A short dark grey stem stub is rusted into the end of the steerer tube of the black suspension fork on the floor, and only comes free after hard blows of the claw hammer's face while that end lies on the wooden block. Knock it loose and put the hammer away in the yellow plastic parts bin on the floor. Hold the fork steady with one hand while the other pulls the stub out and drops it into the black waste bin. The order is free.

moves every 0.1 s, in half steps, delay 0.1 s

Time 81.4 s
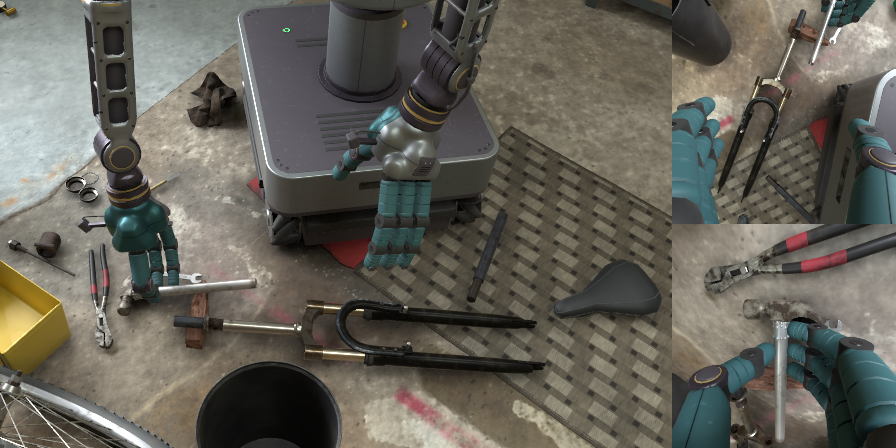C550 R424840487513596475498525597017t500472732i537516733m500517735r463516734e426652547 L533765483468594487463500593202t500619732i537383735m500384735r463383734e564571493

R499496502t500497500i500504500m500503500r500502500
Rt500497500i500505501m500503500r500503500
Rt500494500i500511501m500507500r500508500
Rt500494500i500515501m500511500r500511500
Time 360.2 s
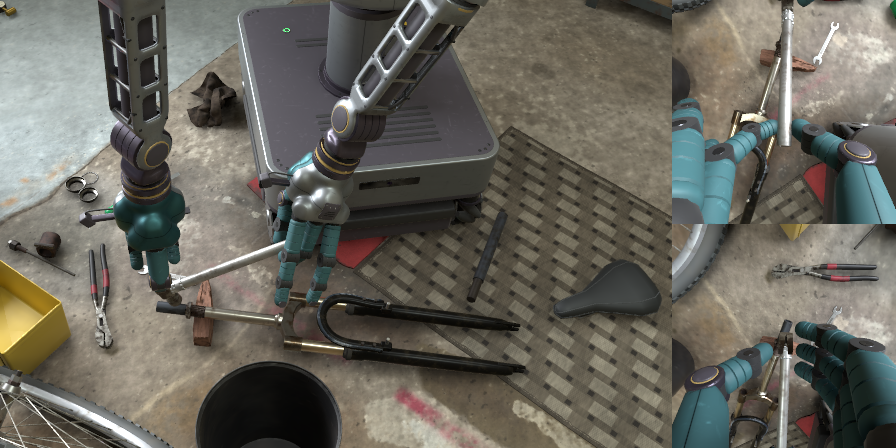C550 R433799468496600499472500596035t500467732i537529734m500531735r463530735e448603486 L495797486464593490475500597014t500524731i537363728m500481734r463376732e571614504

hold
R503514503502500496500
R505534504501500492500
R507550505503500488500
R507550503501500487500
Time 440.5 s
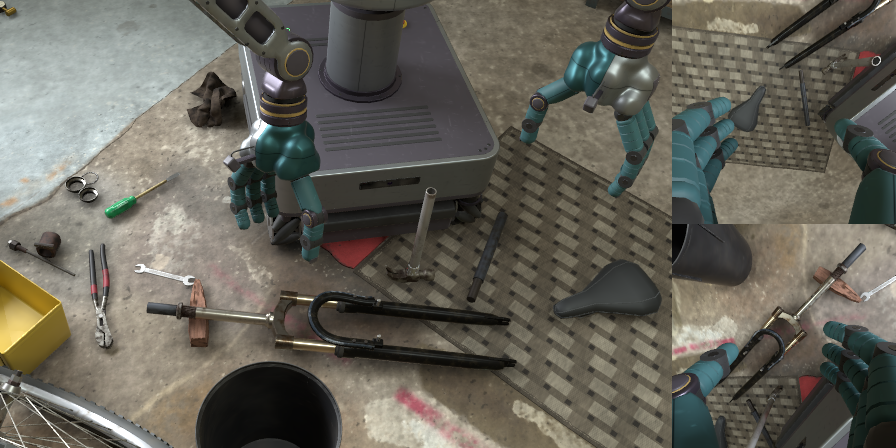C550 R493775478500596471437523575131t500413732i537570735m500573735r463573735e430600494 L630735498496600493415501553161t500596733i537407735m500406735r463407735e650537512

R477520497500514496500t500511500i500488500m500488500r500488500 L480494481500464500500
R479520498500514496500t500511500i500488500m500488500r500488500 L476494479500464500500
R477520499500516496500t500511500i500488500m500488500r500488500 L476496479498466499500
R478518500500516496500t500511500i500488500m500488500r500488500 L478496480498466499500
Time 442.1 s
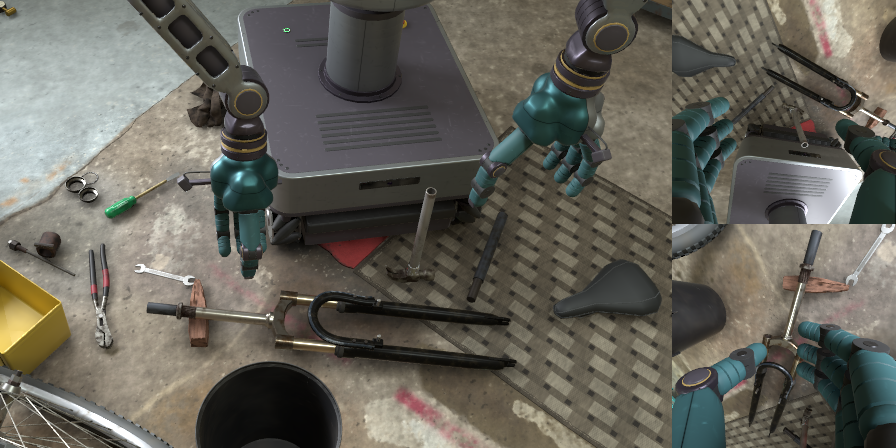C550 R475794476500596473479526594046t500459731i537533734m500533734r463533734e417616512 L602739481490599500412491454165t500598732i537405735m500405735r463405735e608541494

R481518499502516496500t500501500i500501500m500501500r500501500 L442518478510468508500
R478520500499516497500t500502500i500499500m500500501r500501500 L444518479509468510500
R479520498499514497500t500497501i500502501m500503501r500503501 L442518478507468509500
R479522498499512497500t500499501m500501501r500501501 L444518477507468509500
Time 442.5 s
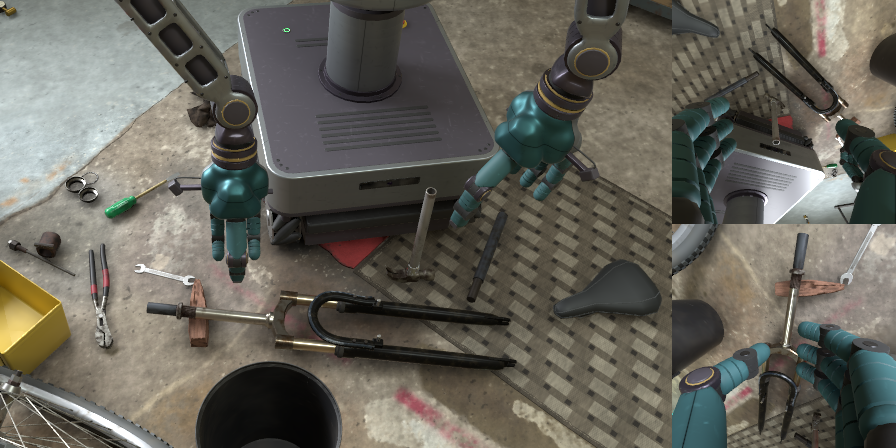C550 R471799475500597475490525596042t500463731i537533734m500533734r463533734e415619516 L590743476482598505426490434165t500598732i537405735m500405735r463405735e586549491

R486526498500512496500t500500501m500501500r500501501 L443518477508468512500
R489528500501510498500 L444518477508468512500
R491528496500506500500 L444518479506466511500
R494528498500504500500 L442518478505466513500
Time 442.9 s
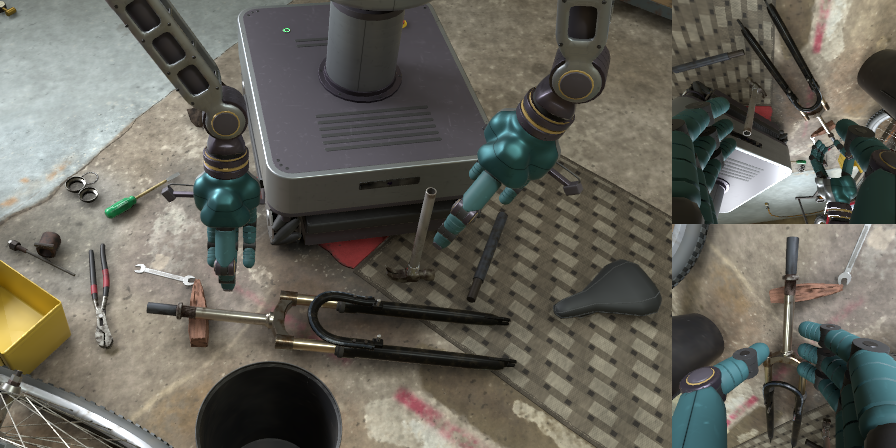C550 R467805475500597475499525597044t500462732i537534735m500534735r463535735e416624519 L578747471474596507444490418165t500598732i537405735m500405735r463405735e579556490

R496528498 L442518478505466513500
R497526497 L444518479507468514500e497540501
R499526497 L444516479508468512500
R499524497 L444518479508466512500
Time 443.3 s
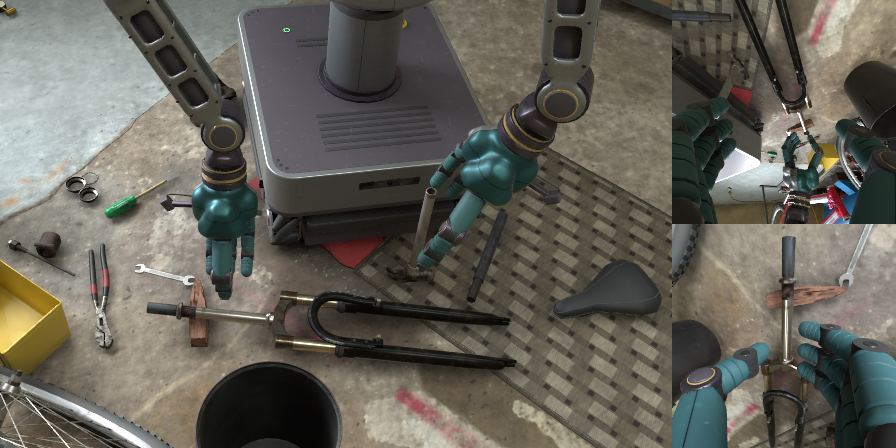C550 R466811474500597475501525597044t500462732i537534735m500535735r463535735e419629520 L566751467464593505467493406165t500598732i537405735m500405735r463405735e578563490

R499520497 L444518477506466511500
R500518500 L444520479505468513500
R498516499 L441526480504472510500
R498514499 L440536484503476508500
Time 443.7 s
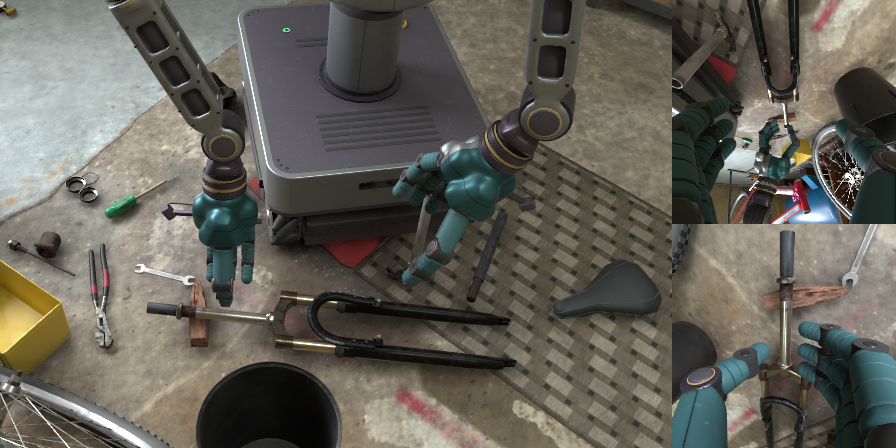C550 R466817473500597475501525597044t500462732i537534735m500535735r463535735e423633521 L554755462456590502490498400165t500598732i537405735m500405735r463405735e578570491

R501510498 L437548485501484507500
R500506500 L443556487498492504500e479572513
R500502500 L448556490e474572515
L454550492496498500500e473562517
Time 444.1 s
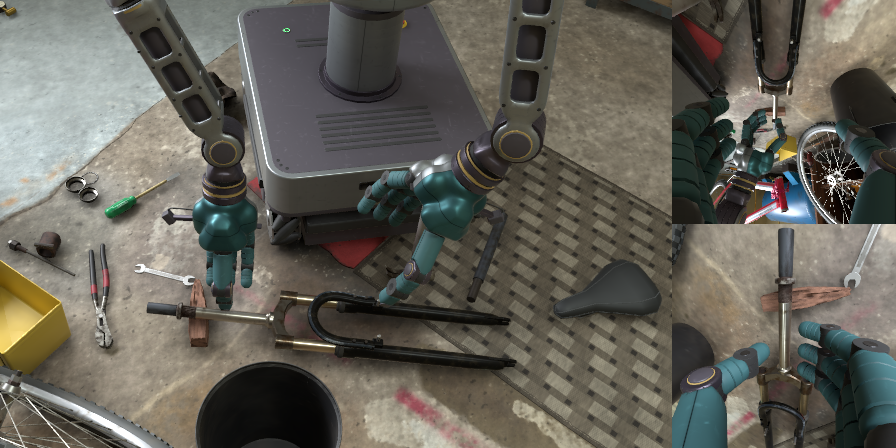C550 R466820473500597475501525597044t500462732i537534735m500535735r463535735e425635522 L541765459452588500503502400165t500598732i537405735m500405735r463405735e575582493

L464540492
L476528495
L488512497
hold
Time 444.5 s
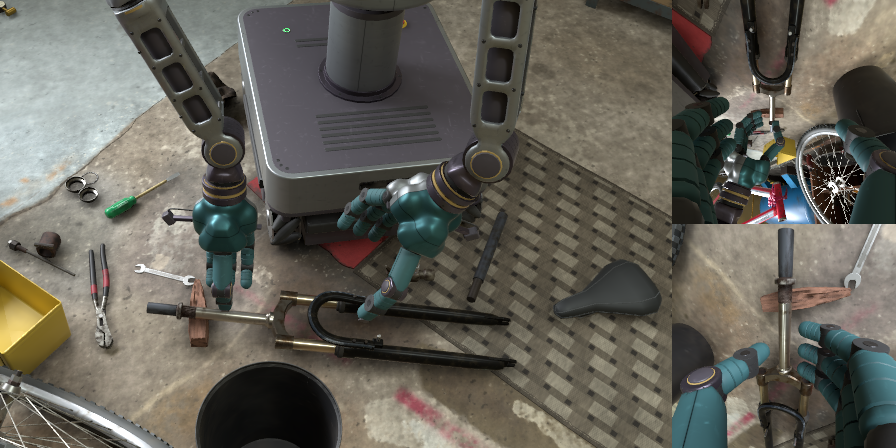C550 R466820473500597475501525597044t500462732i537534735m500535735r463535735e425635522 L534774457452588500503501400165t500598732i537405735m500405735r463405735e570593496

hold
hold
R503516497t500501500i500499500m500499500r500499500
R507536494
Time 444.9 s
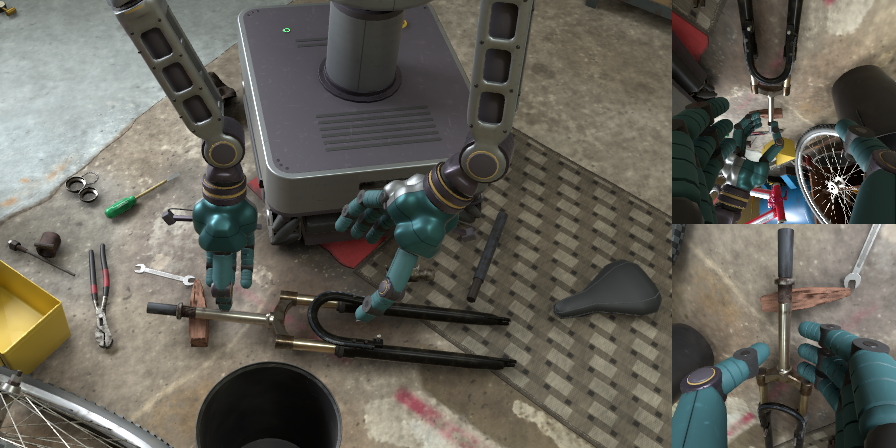C550 R466820473500597475501525597044t500462732i537534735m500535735r463535735e425635522 L533775457452588498504500400165t500598732i537405735m500405735r463405735e570593496

R510554491499500502500
R505556487498502504500
R505552489
R499546491e568538498
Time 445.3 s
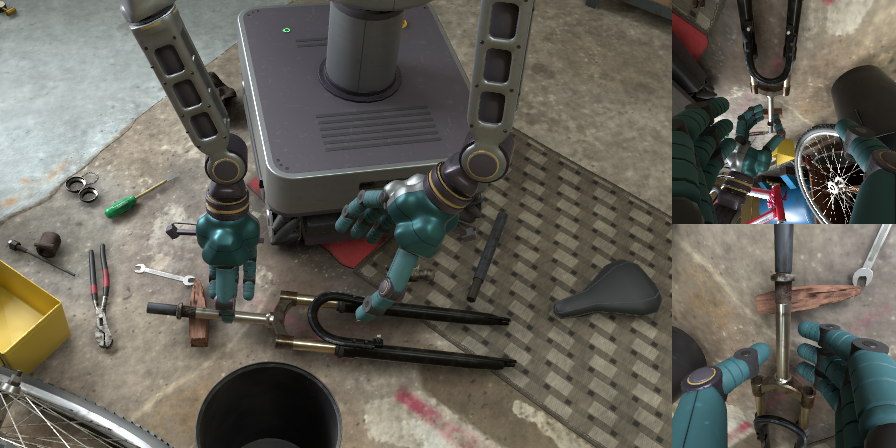C550 R467830471500597475501525597043t500463732i537533734m500534735r463534735e435643522 L533775457452588498504500400165t500598732i537405735m500405735r463405735e570593496

R499534493e565528490
R500522494e555518486
R500508496e535508488
Re520504493
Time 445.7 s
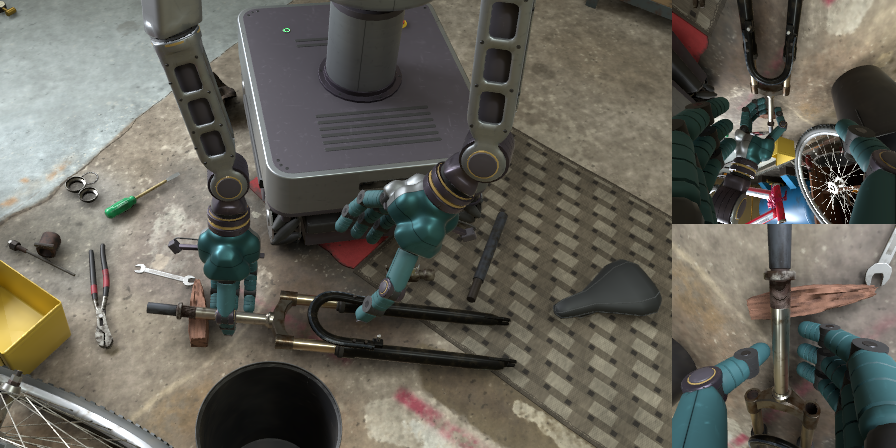C550 R467839469500597475502525597042t500463732i537533734m500534735r463534735e447649521 L533775457452588498504500400165t500598732i537405735m500405735r463405735e570593496

R499496502501500503500
Rt500503500i500497500m500497500r500497500
Rt500505500i500495500m500495500r500494500
Rt500505500m500495500
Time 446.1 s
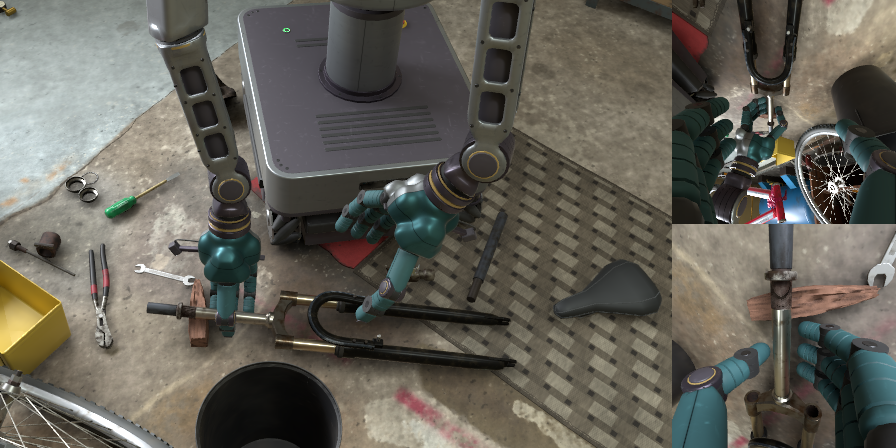C550 R467839469499597475502525597042t500464732i537533734m500533735r463534735e449649520 L533775457452588498504500400165t500598732i537405735m500405735r463405735e570593496

Rt500505500i500495500m500495500r500494500
Rt500505500i500495500m500495500r500494500
Rt500505500i500495500m500495500r500494500
Rt500505500i500495500m500495500r500494500
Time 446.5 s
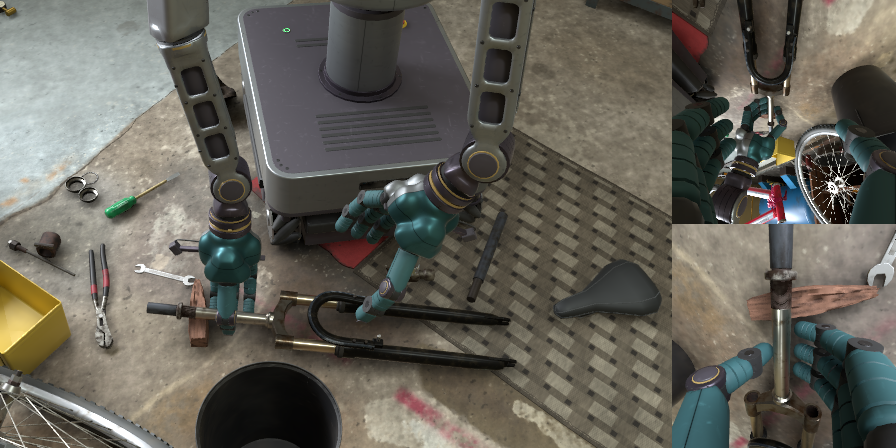C550 R467839469498597475501525597029t500469732i537527734m500527735r463526735e449649520 L533775457452588498504500400165t500598732i537405735m500405735r463405735e570593496

Rt500500499i500495500m500495500r500494500
Rt500499500i500495500m500495500r500494500
Ri500495500m500495500r500494500
Ri500495500m500495500r500494500
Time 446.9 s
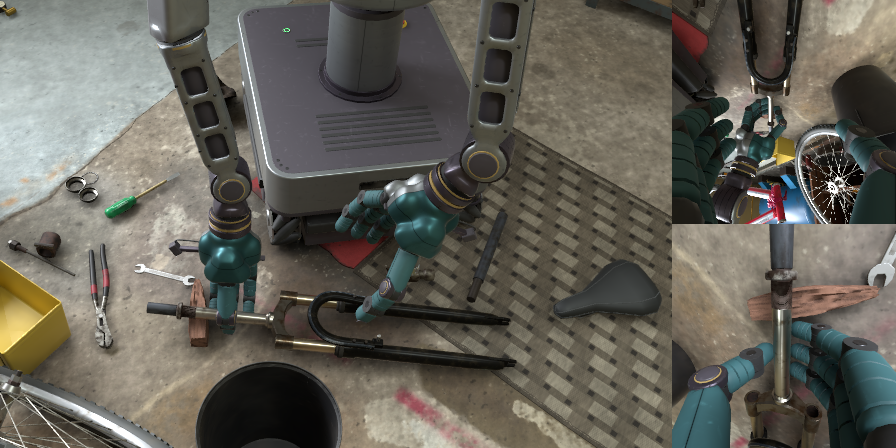C550 R467839468498597475501525597022t500471732i537521735m500521735r463519735e449649520 L533775457452588498504500400165t500598732i537405735m500405735r463405735e570593496

Ri500495500m500495500r500499499
Ri500495500m500495500
Ri500495500m500499500
Rt500501500i500499500m500499500r500499500
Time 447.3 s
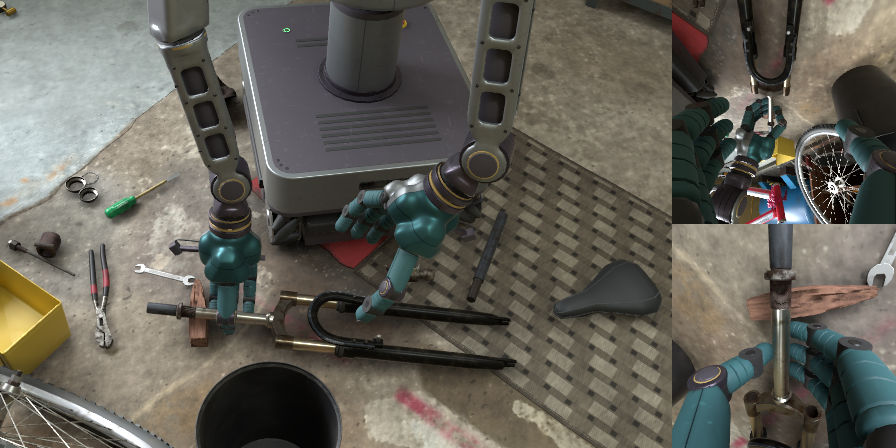C550 R467839469498597475501525597018t500470732i537516735m500516735r463518735e449649520 L533775457452588498504500400165t500598732i537405735m500405735r463405735e570593496

Rt500508497i500497498m500496498r500495498
Rt500515495i500494497m500492497r500491497
Rt500520493i500491496m500489496r500489496
Rt500518493m500490496
Ri500491496m500490496r500489496
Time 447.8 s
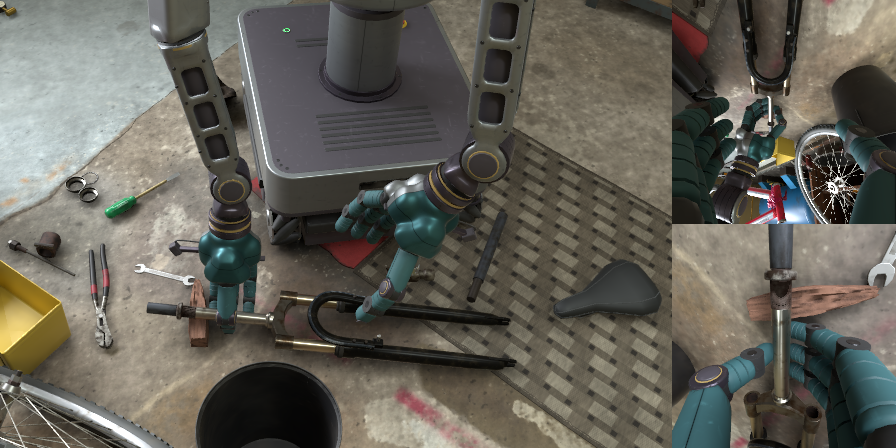C550 R467840468499597475501525597013t500474731i537514734m500515734r463516734e449649520 L533775457452588498504500400165t500598732i537405735m500405735r463405735e570593496

Rt500517493i500490496m500489496
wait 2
R501488503
R502482501499500502500
R502474501498500504500
R503466499498500504500
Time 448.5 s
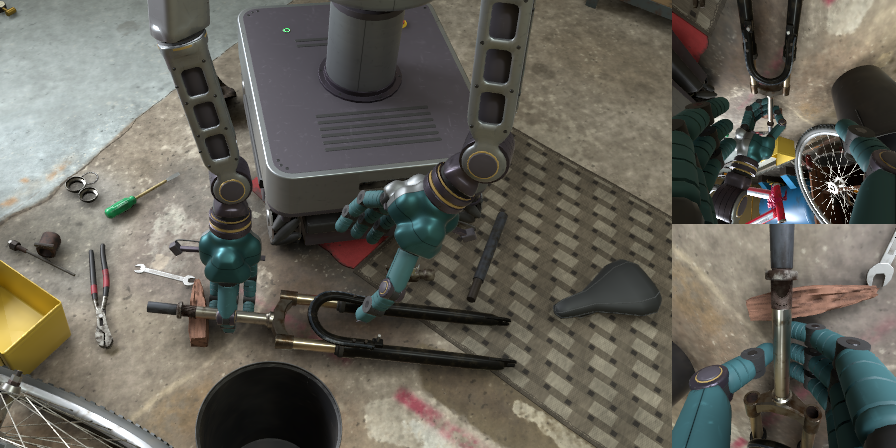C550 R467839469498597475501525597012t500474731i537514734m500515735r463516734e449649520 L533775457452588498504500400165t500598732i537405735m500405735r463405735e570593496

R505456498500500506500
R504440495500498506500
R507432494501498509500
R506430490501498509500
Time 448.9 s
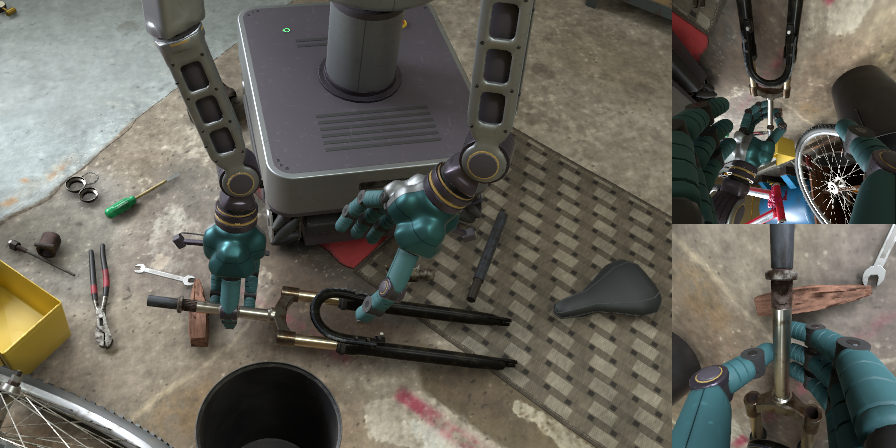C550 R468833469494597475500525597012t500474731i537514734m500515735r463516734e445644516 L533775457452588498503500400165t500598732i537405735m500405735r463405735e570593496

R512428487500498511500
R514420486499498513500
R519412486501498513500
R519410484500498515500
